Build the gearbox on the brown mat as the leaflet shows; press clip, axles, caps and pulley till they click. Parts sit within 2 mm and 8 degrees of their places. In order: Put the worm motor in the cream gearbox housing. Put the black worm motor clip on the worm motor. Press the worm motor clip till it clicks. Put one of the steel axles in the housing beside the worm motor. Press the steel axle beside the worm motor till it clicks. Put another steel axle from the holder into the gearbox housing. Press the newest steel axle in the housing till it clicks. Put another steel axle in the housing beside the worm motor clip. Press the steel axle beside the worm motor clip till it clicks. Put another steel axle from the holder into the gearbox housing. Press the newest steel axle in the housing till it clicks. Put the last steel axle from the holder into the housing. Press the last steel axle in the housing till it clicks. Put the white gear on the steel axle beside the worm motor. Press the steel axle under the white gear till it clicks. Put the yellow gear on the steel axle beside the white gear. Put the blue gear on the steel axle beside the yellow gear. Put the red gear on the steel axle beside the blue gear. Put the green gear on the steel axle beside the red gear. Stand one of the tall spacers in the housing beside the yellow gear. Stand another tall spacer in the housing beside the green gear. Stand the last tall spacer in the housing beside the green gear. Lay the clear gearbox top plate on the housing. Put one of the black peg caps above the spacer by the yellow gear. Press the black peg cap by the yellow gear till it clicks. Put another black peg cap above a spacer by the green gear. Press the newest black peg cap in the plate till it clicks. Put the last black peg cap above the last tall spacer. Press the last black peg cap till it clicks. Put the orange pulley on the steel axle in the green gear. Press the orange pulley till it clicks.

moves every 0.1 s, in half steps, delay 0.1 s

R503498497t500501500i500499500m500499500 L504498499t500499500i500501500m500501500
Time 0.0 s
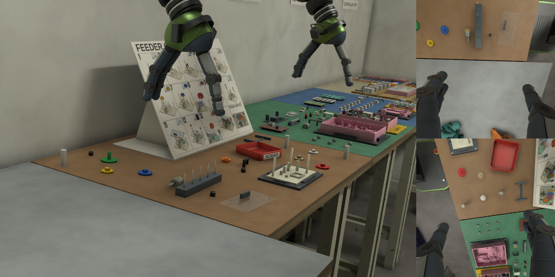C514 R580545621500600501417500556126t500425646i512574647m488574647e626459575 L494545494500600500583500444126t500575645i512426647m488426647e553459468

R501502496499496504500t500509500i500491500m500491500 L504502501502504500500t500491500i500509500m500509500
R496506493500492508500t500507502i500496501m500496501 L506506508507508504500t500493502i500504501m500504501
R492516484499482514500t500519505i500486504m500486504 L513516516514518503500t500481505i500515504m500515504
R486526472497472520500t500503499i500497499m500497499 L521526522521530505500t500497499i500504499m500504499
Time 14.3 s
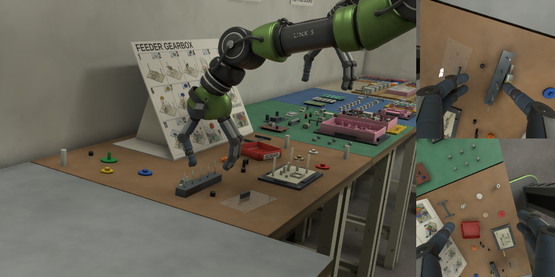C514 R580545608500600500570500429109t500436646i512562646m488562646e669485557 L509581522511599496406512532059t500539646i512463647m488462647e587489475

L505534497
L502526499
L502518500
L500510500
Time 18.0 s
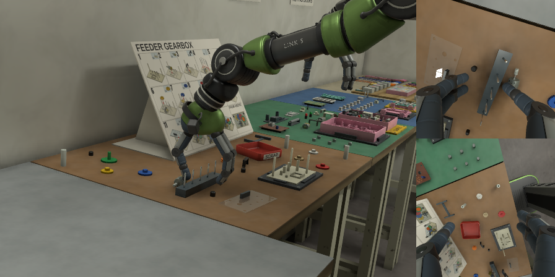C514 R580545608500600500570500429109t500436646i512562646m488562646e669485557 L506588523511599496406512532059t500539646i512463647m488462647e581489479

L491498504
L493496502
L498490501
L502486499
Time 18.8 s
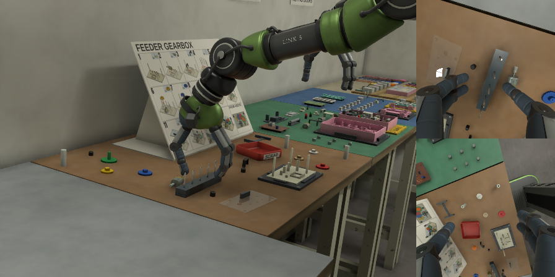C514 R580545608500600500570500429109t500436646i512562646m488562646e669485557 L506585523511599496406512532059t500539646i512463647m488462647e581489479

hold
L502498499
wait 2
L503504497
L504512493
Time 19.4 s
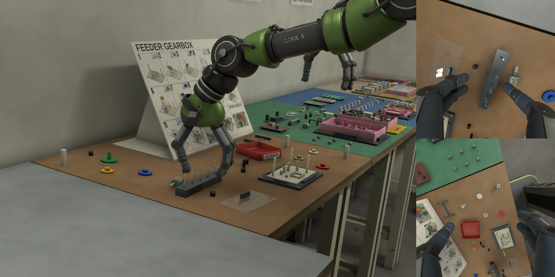C514 R580545608500600500570500429109t500436646i512562646m488562646e669485557 L506584523511599496406512532059t500539646i512463647m488462647e582489478

L504520493
L503524497
L502524499
L502520500
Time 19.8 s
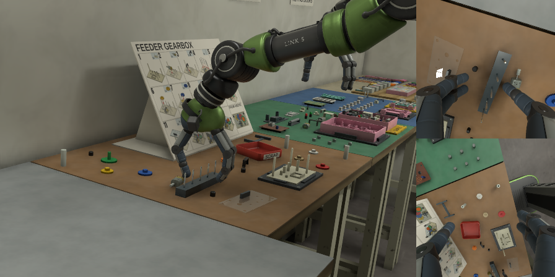C514 R580545608500600500570500429109t500436646i512562646m488562646e669485557 L506587522511599496406512532059t500539646i512463647m488462647e581489478

L498514500
L493506502
L488502505
L486498507
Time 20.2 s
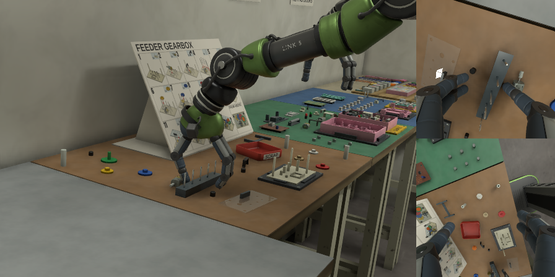C514 R580545608500600500570500429109t500436646i512562646m488562646e669485557 L506590523511599496406512532059t500539646i512463647m488462647e580489480

L484500508
L484498508
L484498508
L488498505
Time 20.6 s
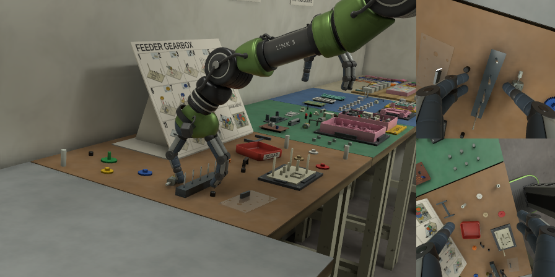C514 R580545608500600500570500429109t500436646i512562646m488562646e669485557 L503590524511599496406512532059t500539646i512463647m488462647e577489481

hold
L500496500
L502496499
hold
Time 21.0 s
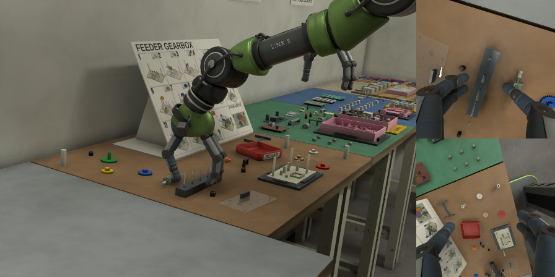C514 R580545608500600500570500429109t500436646i512562646m488562646e669485557 L501590525511599496406512532059t500539646i512463647m488462647e575488482

hold
hold
L504482499t500491500i500508500m500508500
L505466497t500488500i500512500m500512500
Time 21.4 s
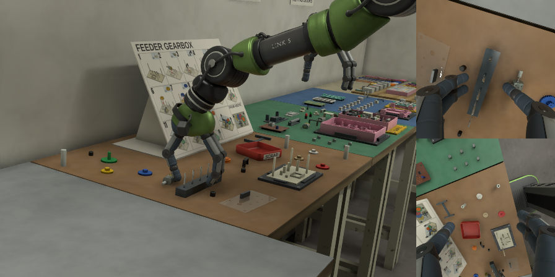C514 R580545608500600500570500429109t500436646i512562646m488562646e669485557 L502590525511599496406512532059t500539646i512463647m488462647e575488482

L505448497t500488500i500512500m500512500
L500442498t500496500i500507500
L496444501t500489497i500507498m500507498
L487452503502502500500t500496500i500503500m500503500
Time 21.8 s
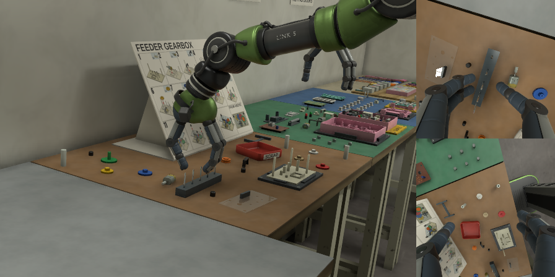C514 R580545608500600500570500429109t500436646i512562646m488562646e669485557 L502582525511599496406511532036t500527646i512474647m488474647e579489480

L468466506502504507500t500492498i500506499m500506499
L446480509505506512500t500482493i500515496m500515496
L437502511505506514500t500498500i500501500m500501500
L439518512505506514500t500506502i500497501m500497501
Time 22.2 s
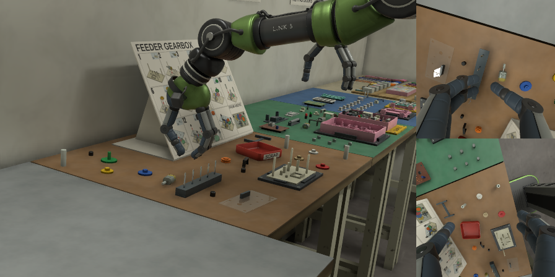C514 R580545608500600500570500429109t500436646i512562646m488562646e669485557 L496576526507600498406507535011t500513642i512485644m488484644e579489480

L457528508503504511500
L472526505504502509500t500506502
L487516501502502507500m500499501
hold
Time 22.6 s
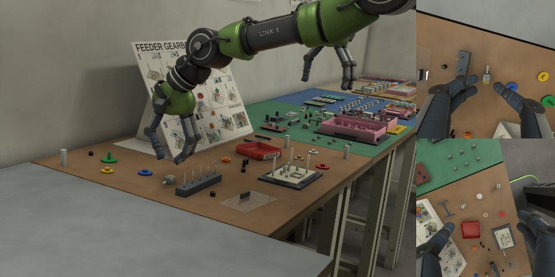C514 R580545608500600500570500429109t500436646i512562646m488562646e669485557 L488581527501600500407501537026t500522645i512479646m488479646e573488483

hold
hold
hold
L503512505
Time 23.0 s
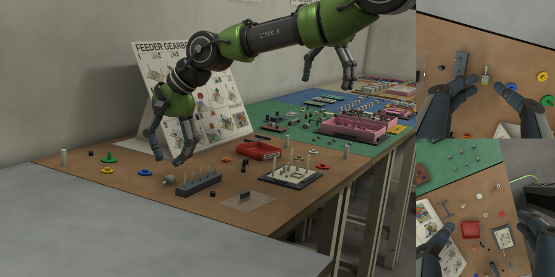C514 R580545608500600500570500429109t500436646i512562646m488562646e669485557 L488581527500600500407500537027t500523645i512479646m488478647e572488483

L506524508500502500500
L507534512
L508538510
L506538508500502500500
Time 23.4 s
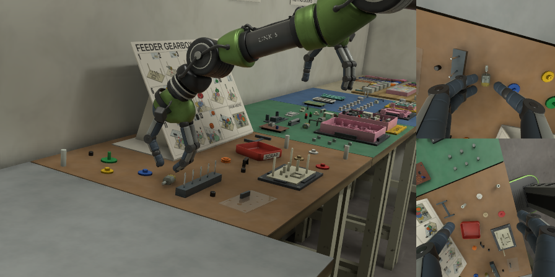C514 R580545608500600500570500429109t500436646i512562646m488562646e669485557 L488585529500600500407500538027t500523645i512479646m488478647e571488484

L503536503
L502528500
L502522499
hold
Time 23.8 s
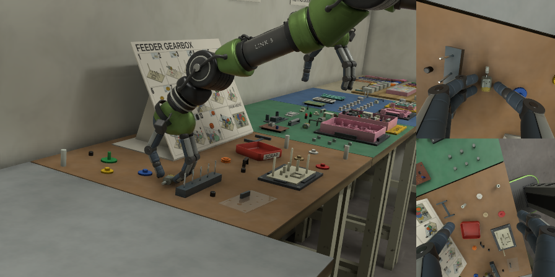C514 R580545608500600500570500429109t500436646i512562646m488562646e669485557 L489591530500600500408500539027t500523645i512479646m488478647e567487487

hold
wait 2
Lt500495500i500504501m500505500
hold
Lt500495500i500504500m500505500
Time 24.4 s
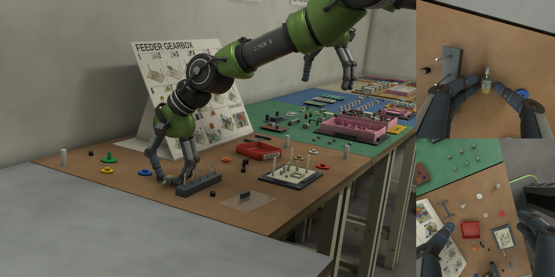C514 R580545608500600500570500429109t500436646i512562646m488562646e669485557 L489592530500600500408500539026t500522645i512479646m488479647e566486487

Lt500495500i500506500m500505500
Lt500495500i500506500m500505500
Lt500499500i500501500m500501500
Lt500497498i500502498m500503498
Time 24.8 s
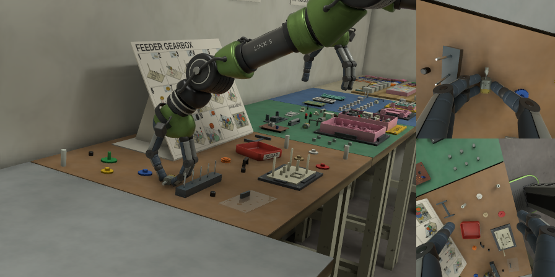C514 R580545608500600500570500429109t500436646i512562646m488562646e669485557 L489592530500600500408500539016t500517646i512484648m488484647e566486487

Lt500493497i500505498m500505498
Lt500491496i500507497m500507497
hold
L500496500
L502492500
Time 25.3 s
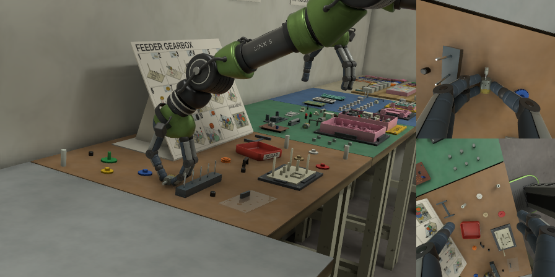C514 R580545608500600500570500429109t500436646i512562646m488562646e669485557 L489592530500600500408500539014t500516645i512484647m488485646e566486487

L502484500
L502474499
L500466498
L500464498
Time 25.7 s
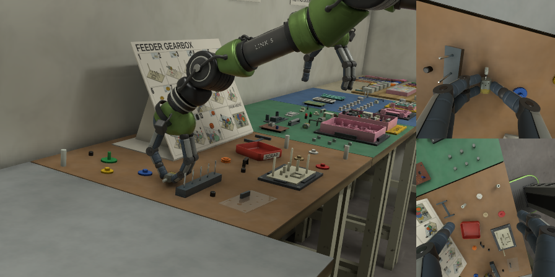C514 R580545608500600500570500429109t500436646i512562646m488562646e669485557 L489590530500600500408500539014t500516645i512484646m488485646e567487486

L502472499
L502482500
hold
hold
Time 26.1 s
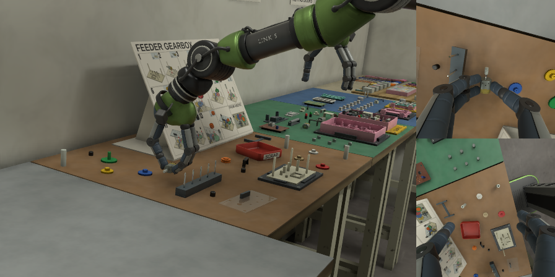C514 R580545608500600500570500429109t500436646i512562646m488562646e669485557 L489586530500600500408500539014t500516645i512484646m488485646e570487485

hold
L502480499
L506456500
L519426505500502500500
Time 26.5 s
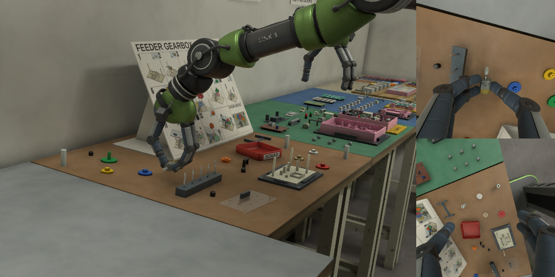C514 R580545608500600500570500429109t500436646i512562646m488562646e669485557 L489584530500600500408500539014t500516645i512484646m488485646e571488485

L538410512500504500500
L565408520500506500500
L590418529500506500500
L609438533498506500500
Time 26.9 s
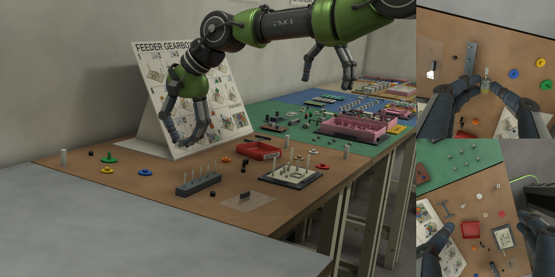C514 R580545608500600500570500429109t500436646i512562646m488562646e669485557 L496570532500600500409500541014t500516645i512484646m488485646e579489480

L620458538498506500500
L626480540498506500500
L630496541500506500500
L630510541500506500500
